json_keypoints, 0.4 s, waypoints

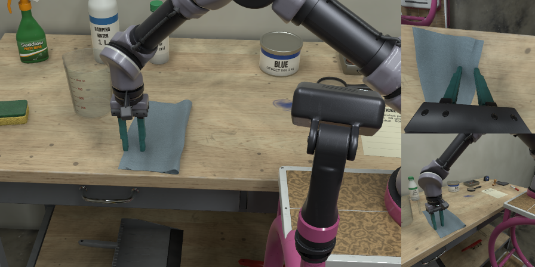R 485 516 914, 0 -2 -100, 1 100 -2, 29. Camera -622 314 1809, 79 3 -61, 5 -100 1
{"arm": {"points": [484.5, 518.1, 1034.0, 484.5, 491.4, 914.5, 485.2, 540.1, 913.5]}}

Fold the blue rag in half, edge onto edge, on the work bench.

{"arm": {"points": [483.9, 519.5, 1031.8, 483.9, 496.6, 912.2, 484.5, 537.5, 911.4]}}
